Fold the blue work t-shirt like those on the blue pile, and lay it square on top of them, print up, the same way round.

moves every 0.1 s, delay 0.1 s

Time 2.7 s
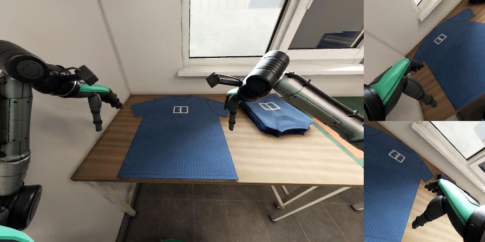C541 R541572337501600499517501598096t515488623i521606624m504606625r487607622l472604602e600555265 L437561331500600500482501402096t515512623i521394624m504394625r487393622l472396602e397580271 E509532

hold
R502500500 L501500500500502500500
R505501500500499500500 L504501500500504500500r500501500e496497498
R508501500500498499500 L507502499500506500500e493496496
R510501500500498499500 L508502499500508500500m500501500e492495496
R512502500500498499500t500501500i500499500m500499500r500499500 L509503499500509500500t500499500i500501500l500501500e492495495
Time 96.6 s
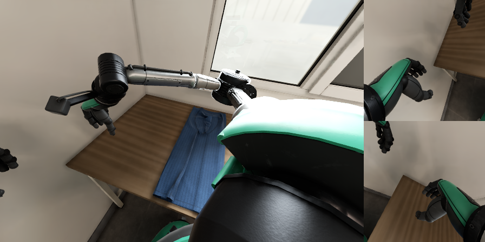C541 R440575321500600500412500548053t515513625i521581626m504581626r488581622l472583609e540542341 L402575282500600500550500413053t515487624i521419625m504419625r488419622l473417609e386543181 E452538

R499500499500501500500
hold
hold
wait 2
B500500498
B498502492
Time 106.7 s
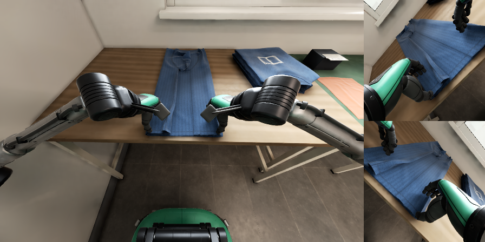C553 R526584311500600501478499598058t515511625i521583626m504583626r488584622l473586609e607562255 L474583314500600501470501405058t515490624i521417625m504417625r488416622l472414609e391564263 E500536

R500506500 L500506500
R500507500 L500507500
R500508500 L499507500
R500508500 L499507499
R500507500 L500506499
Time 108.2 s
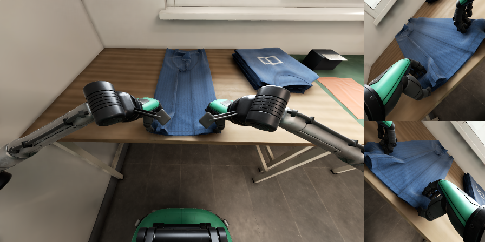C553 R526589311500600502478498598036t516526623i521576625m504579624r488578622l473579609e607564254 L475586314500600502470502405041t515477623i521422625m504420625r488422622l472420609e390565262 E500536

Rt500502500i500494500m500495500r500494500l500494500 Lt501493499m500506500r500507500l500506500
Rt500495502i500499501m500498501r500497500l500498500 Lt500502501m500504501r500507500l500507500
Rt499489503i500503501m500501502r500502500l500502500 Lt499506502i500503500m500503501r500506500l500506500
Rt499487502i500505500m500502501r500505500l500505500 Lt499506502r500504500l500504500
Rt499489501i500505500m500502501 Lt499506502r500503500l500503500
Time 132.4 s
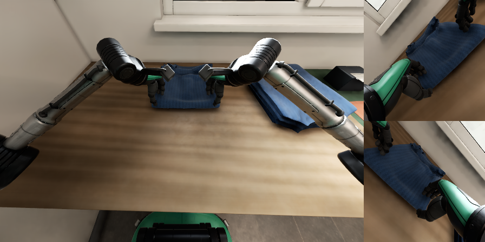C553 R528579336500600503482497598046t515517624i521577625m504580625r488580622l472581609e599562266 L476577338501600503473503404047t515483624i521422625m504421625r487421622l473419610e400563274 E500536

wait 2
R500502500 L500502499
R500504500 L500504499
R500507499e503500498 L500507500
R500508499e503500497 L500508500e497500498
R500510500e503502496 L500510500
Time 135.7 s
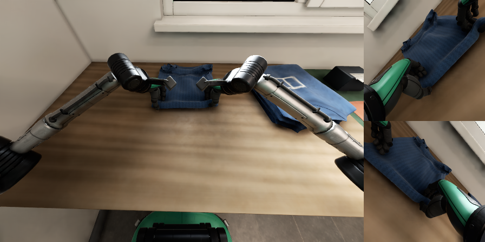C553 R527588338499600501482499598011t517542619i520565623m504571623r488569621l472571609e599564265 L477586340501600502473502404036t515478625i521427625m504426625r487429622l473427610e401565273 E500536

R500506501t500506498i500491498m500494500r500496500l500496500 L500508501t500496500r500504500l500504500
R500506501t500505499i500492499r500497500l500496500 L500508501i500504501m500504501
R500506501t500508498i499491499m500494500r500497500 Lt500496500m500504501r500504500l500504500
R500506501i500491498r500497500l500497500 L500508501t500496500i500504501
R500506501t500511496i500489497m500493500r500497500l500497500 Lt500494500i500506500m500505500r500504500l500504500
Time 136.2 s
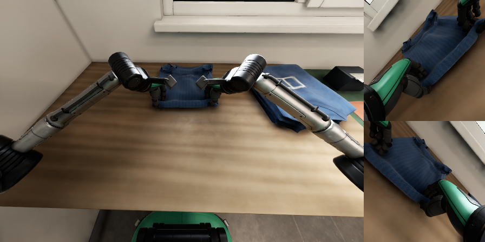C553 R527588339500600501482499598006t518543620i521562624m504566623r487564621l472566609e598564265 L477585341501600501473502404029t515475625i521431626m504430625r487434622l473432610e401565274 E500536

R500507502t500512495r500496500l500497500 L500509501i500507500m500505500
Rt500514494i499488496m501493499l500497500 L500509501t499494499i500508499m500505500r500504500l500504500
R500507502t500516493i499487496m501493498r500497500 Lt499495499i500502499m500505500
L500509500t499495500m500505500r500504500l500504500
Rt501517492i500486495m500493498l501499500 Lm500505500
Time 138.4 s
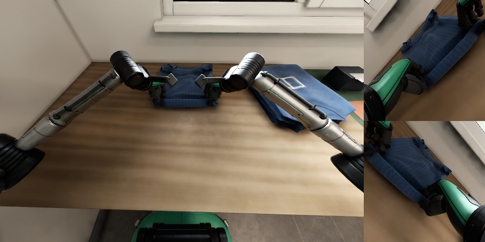C553 R527588340500600501482499598003t518543621i521561625m504561624r487557622l472559609e597564266 L477586342500600501473501404003t517459622i521441625m504441624r488444622l473443610e402565275 E500536

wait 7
R501504501 L499505501
R501500502 L499501501
R501496502 L499497502
R501492502t500520490m500493497r500499500 L499492502
R501488501i499483494l500499500 L499488502
R501486501 L499485502l500501500
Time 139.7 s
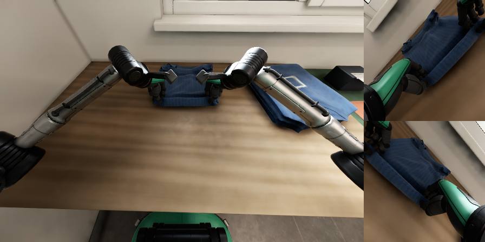C553 R527585340500600499482501598003t518543621i521561625m504560624r487557622l472558609e597563266 L477583342500600499473499404002t517458622i521441625m504441624r488444622l473443610e403564275 E500536

R500484502r500499499 L499485502i499516494
R500483502m501493497r500498499 L499484502
R500482502t501521490 L500482502t502477489
R501481501 L500480501
R501480501 L500479502501500500500
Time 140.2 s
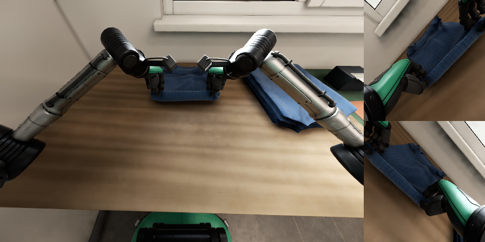C553 R527577341500600499482501598003t518543621i520561625m504560624r487556622l472558609e596561269 L477575343500600499473499404002t517458622i521440625m504441624r488445622l473444610e404561277 E500536

R501479501501500500500i500482493 L499479502t502477489m500507498r500501499
R501478501 L499478501501500500500
R500477501502500500500m500492497l501499500e501489506 L500477501502500499500m500508497e500489506
R500476500503500501500 L500476501503500499500t502476488i499517493r500502500l500501500
R501475500503500501500 L500475500503500499500
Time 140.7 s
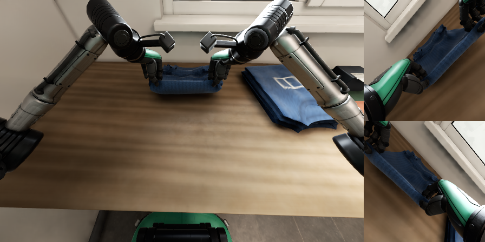C553 R528566342500600502482498598003t519543621i522561626m504560624r487556622l472557609e595556272 L477564344501600502473502404002t517457622i521440625m504442625r488445621l473444610e405556280 E500536

R501473500503500501500 L500473500503500499500
R500473500503500500500 L500473500503500499500
R500473500504500500500 L500473501503500499500
R500473500504500501500 L500472501503500499500
R501473500503500501500t500521490 L500472500503499499500
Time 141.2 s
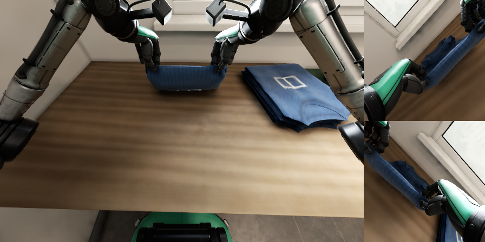C553 R528552342499600508482492598003t519543621i522561626m504560625r487556622l473557609e595551275 L477550344502600507473508404001t517457622i519440625m504442625r488446622l473445610e406551283 E500536

R501472500503500501500 L500471500504499499500
R500471500503500501500 L499471500504500499500
R500471499504500501500 L499471500504500500500
R500471499504500500500 L500472500503500500500
R501472499504500500500 L501471500503500499500
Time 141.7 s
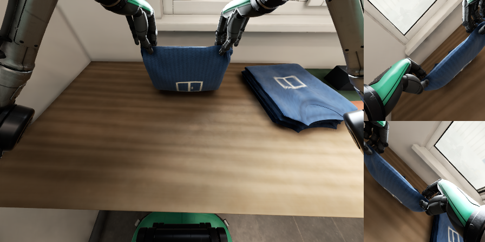C553 R528538342497599514482486597002t519544621i522561626m504560625r487556622l473557609e593546278 L476536345504599514474514405001t517457622i519440625m504442625r488446622l473445610e408545285 E500536

R501472499504500501500 L500472500504500499500
R500473499504500501500 L500473499504500499500e501485503
R500473499504500501500 L500473499504500499500
R500473499504500501500 L499473499504500499500
R501474498504500501500 L499474499505500499500
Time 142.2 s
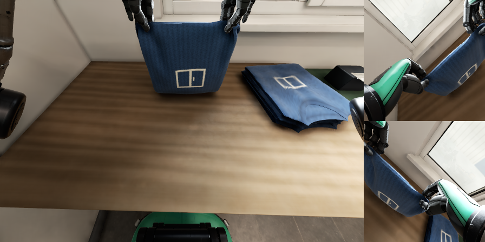C553 R528525342496598520482479596002t519544621i522561626m504560625r487556621l473557609e591540280 L476522345506598519474520406001t517457622i519440625m504442625r488446622l473445610e409538287 E500536

R501475497505500501500 L500474498505500499500
R500476496506500501500 L500475496506500498500
R500476496506500501500t500521490r500499500e501489500 L500476495506500498500
R500477495506500501500 L499477495506500499500
R500477494506500501500i498481493 L500477495505500499500
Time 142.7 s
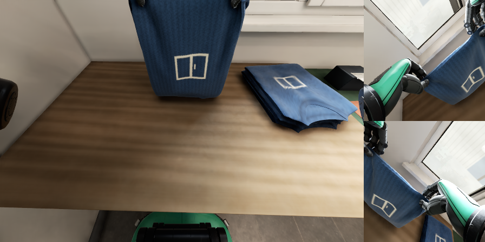C553 R528512342495596529483471594002t519544621i522562626m504560625r487555622l473557609e590535281 L476510344508595529474530408001t517457622i519440625m503442625r488446622l473445610e410534288 E500536

R500479494505500501500 L500479495505500499500
R501480494505500501500l500499500 L500479494505500498500
R501481494505500501500m500491497r500499500 L500481494505500498500
R500481494505500501500 L500482494504500499500
R500482494504500501500t500521489 L500482494504500499500
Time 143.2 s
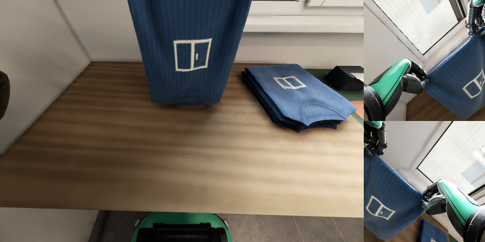C553 R528502339493592537483462591002t518544622i522562626m504560625r487555622l473556609e590531282 L476500341511592537475538411001t517457622i519440625m503442625r488446622l473445610e411529289 E500536

R500484494504500501500i498480492m501491496r501498500 L500483494504500499500
R500485494504500501500 L500485494504500499500
R500486494503500501500 L500486494504500499500
R501487495503500501500 L500487495503500499500
R501489495503500501500 L500488496503500499500
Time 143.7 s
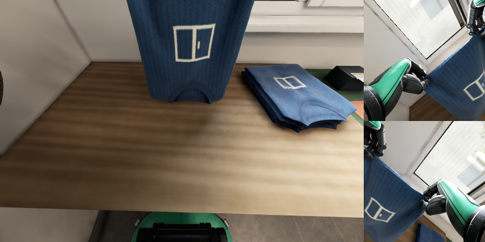C553 R528495337492590543484456588002t518544621i519562626m504560626r488554622l473556609e590528282 L476493339512590542476544414001t517457622i519440625m503442625r488446622l473445610e411526289 E500536

R500491496 L500490496
R500492497502500500500 L500492497502500500500
R500494498 L499495498
hold
hold
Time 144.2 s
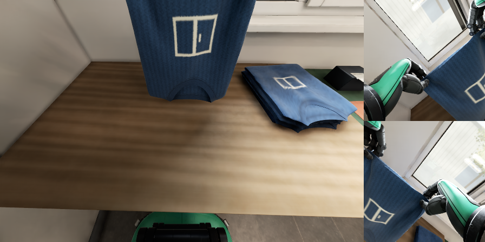C553 R528491335492588546484453587002t518544621i519562626m504560626r488554622l473556609e589526282 L476489338513588545476547415001t517457622i519440625m503442625r488446622l473445610e412524289 E500536

hold
hold
L500499499
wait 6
R502498499501500500500 L502497500501499500500
R504495500 L504495499502499499500
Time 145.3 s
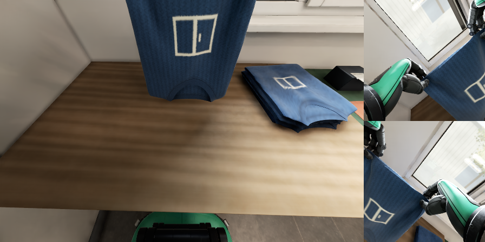C553 R528491335491588546484453587002t518544621i519562626m504560626r488554622l473556609e589526282 L476489338513588545476547415001t517457622i519440625m503442625r488446622l473445610e412524289 E500536

R507493500502500501500 L507493499
R509492500502499501500 L508493499502500500500
R510492500503499501500 L509492499503499500500
R511491500503499500500 L510491499503499499500
R511491500503499500500 L511490499503499499500
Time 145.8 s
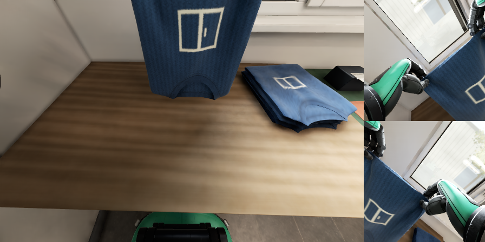C553 R531488336490587549483450585002t518544621i519562626m504560626r488554622l473556609e591526281 L479486338513587548477550416001t517457622i519440625m503442625r488446622l473445610e414522290 E500536

R513490501503499501500 L512490499503499499500
R514492501503499501500 L514491498504499499500
R516493501504499501500 L515493498504499499500
R516495501 L516495498504498500500i501518493
R517496501503499501500 L517496499503498500500e510492502
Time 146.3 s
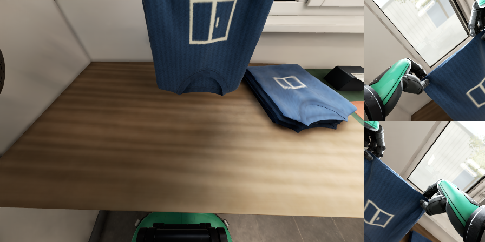C553 R538484336488584553482446582002t518544621i519562626m504560626r488554622l473556609e595527279 L486482337514584553480555419001t517457622i519440625m503442625r488446622l473445610e419519291 E500536

R517497501e512504491 L518497499502498500500e510492502
R518498501502498500500 L518498499502499499500i499518493
R519497501502498500500 L518498498502499499500
R519498502 L519499499
R519498502501499501500 L519498499501498500500
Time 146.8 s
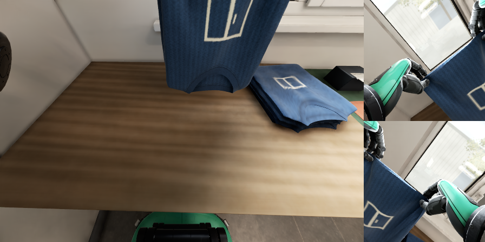C553 R546483337486582556480443580002t518545621i519562626m504560626r488554622l473556609e600529275 L495480337513582556482558420001t518457622i522440626m504442625r488446622l473445610e424516292 E500536

R519499502501499501500 L519498499502498500500
R519499501502498500500 L519498498502498500500
R519498501 L518499499502499500500
R518498501502499500500 L518498499502499499500e507488498
R518499502501499501500 L517499499502499499500e504483496
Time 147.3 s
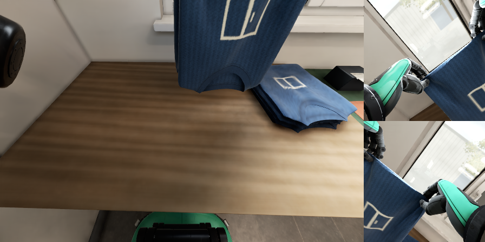C553 R557482338485580557479441578002t518545621i519562626m504560626r488554622l473556609e604532270 L505480337511580559485560421001t518457622i522440626m504442625r488446622l473445610e432512292 E500536

R516499502501499501500 L515498498501498499500e504484496
R515499501501499500500 L515499498501499500500e507487497
R513499501501499500500 L514499499501499500500e507491498
R512500501501499500500 L512500500e505490498
R511499501 L510499500501499500500e504491497
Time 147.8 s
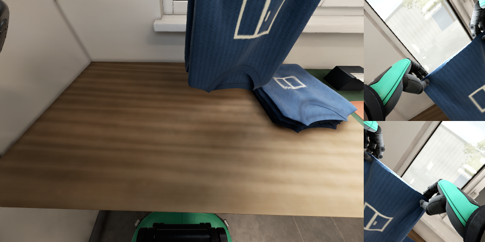C553 R564482339483579558478439576002t518545621i519562626m504560626r488554622l473556609e606534268 L512479336510579560487561422001t518457622i522440626m504442625r488446622l473445610e434506291 E500536

R509499500501499500500 L508498499e502492497
R505499499 Le501495498
hold
hold
hold
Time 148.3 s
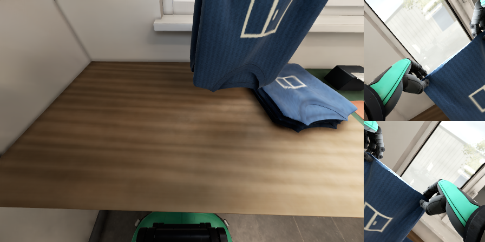C553 R568482339482579559477438575002t518545621i519562626m504560626r488554622l473556609e608534266 L516479336509579561487562422001t518457622i522440626m504441625r488446622l473445610e436503290 E500536

L500499499
hold
hold
L500500499
hold
L500499499
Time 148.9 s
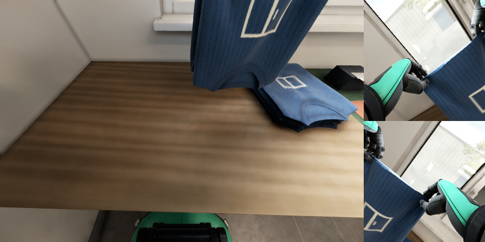C553 R567482339482579559477438575002t518545621i519562626m504560626r488554622l473556609e608534266 L516479336510579561487561422001t518457622i522440626m504441625r488446622l473445610e436503290 E500536

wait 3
B499497500
B497491500
B494484501
B491477501
B488471501
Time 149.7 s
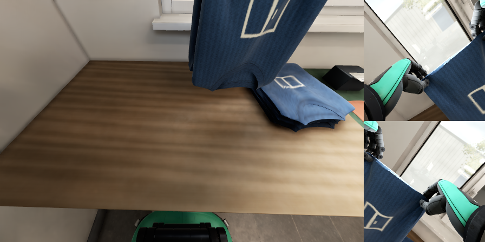C553 R567481339482579559477439575002t518545621i519562626m504560626r488554622l473556609e608534266 L516479336510579561487561422001t518457622i522440626m504441625r488446622l473445610e436503289 E500536

B486465501
B484460501
B482454501
B481451502
B480448502
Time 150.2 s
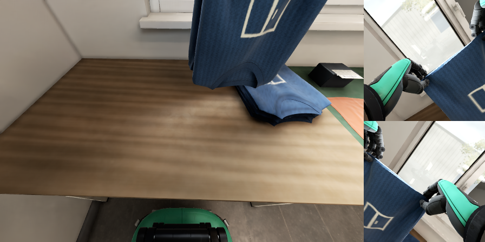C553 R567481339482579559477439575002t518545621i519562626m504560626r488554622l473556609e608534266 L516479336510579561487561422001t518457622i522440626m504441625r488446622l473445610e436503289 E500536

B479446502
B478445501
B478445502
B479446501
B480448502
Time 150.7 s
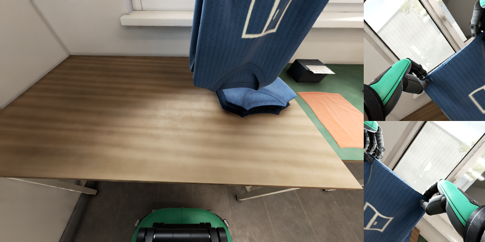C553 R568482339482579559477438575002t518545621i519562626m504560626r488554622l473556609e607534266 L516479336510579561487561422001t518457622i522440626m504441625r488446622l473445610e436503290 E500536

B481452501
B482455502
B484460501
B486465501
B489472501
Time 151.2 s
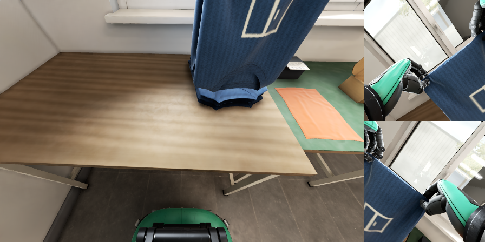C553 R568482339482579559477438575002t518545621i519562626m504560626r488554622l473556609e607534267 L516479336509579561487562422001t518457622i522440626m504441625r488446622l473445610e435503290 E500536

B492478501
B494485500
B497492500
hold
hold
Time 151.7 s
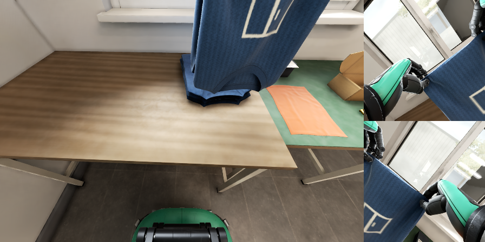C553 R568482339482579559477438575002t518545621i519562626m504560626r488554622l473556609e607534267 L516479336509579561487561422001t518457622i522440626m504441625r488446622l473445610e435503290 E500536

hold
hold
hold
hold
hold
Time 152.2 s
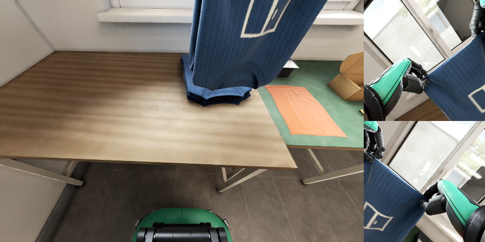C553 R567481339482579559477438575002t518545621i519562626m504560626r488554622l473556609e607534267 L516479336510579561487562422001t518457622i522440626m504441625r488446622l473445610e436503290 E500536

hold
E497498
E481488
E456473
E437461
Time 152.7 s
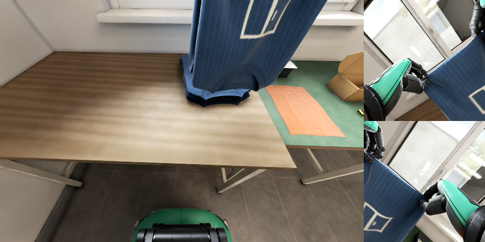C552 R566482340481579559476438575002t518545621i519562626m504560626r488554622l473556609e607535268 L514479336509579561488561422001t518457622i522440626m504441625r488446622l473445610e435503289 E499535

E437461
E456472
hold
hold
hold
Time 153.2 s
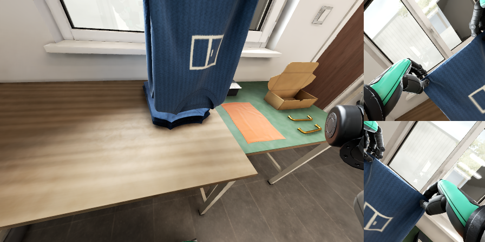C543 R537485352468579552458438567002t518545621i519562626m504560626r488554622l473556609e594538291 L488483335494579561507561422001t518457622i522440626m504441625r488446622l473445610e422506270 E485526

hold
hold
hold
hold
hold
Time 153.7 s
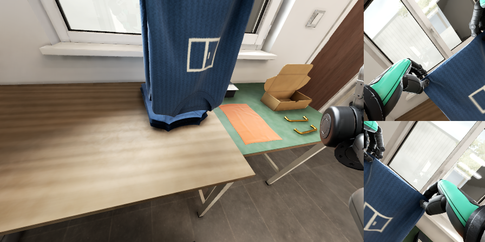C542 R536485352467579552458438567002t518545621i519562626m504560626r488554622l473556609e594538292 L487483335493579561508561422001t518457622i522440626m504441625r488446622l473445610e422507269 E484526

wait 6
R500501499 L500501499
R500504500 L500504500499500500500e497496497
R501506500499500499500 L500506500e495496496
R501506500 L500506500499500500500e494497496
R500506500499500499500 L500506500499500499500e497498498
R500506500499501499500 L500506500499500499500e497500499
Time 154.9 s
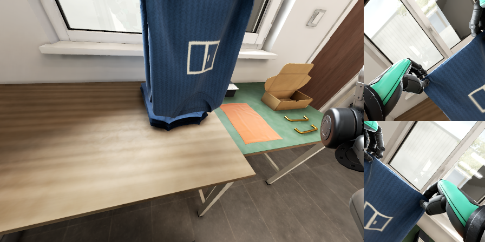C542 R536488352468580551457440567002t518545621i519562626m504560626r488554622l473556609e594539292 L487485335493580560508560421001t518457622i522440626m504441625r488446622l473445610e420505268 E484526

R500509500498501499500 L500509500498500500500
R500509501 L500510501498501500500
R500510501498500499500 L500510502498501499500
R500510501 L499510502498500499500
R499509502498500499500 L499510503498500500500
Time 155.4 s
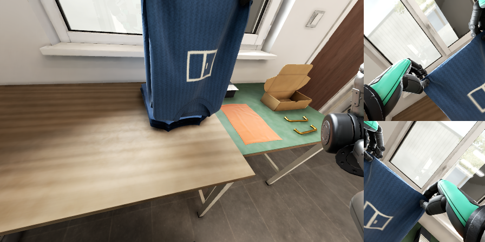C542 R536493352470582549457442569002t518545621i519562626m504560626r488554622l473556609e595541291 L487491336495582558508558419001t518457622i522440626m504442625r488446622l473445610e419507268 E484526

R499509504498500499500 L498510504498500500500
R498510506498500498500 L498510506498500500500
R497511508498500498500 L496511508497500500500
R496511510498500499500 L496511511497500500500
R495511512498500499500 L495511512497500499500
